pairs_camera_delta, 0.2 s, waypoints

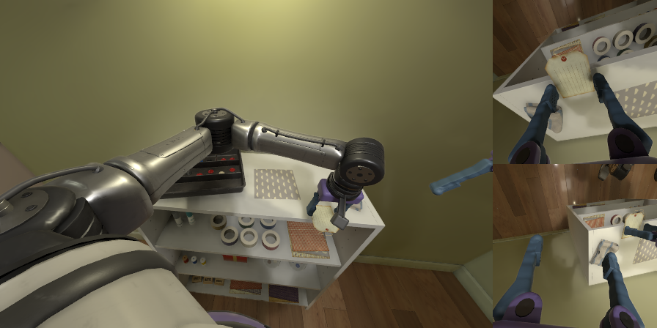R 455 73 338, -16 73 67, -88 -41 23, 100. L 221 132 470, 3 65 76, -99 -8 10, 60. Camera 421, 0 -79 -62

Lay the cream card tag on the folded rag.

R: position x=+0 y=+0 z=+0 rotation rx=+0.1 ry=-0.2 rz=+0.0 | L: position x=-1 y=+16 z=-19 rotation rx=-7.5 ry=-1.4 rz=+0.3 grip=+15
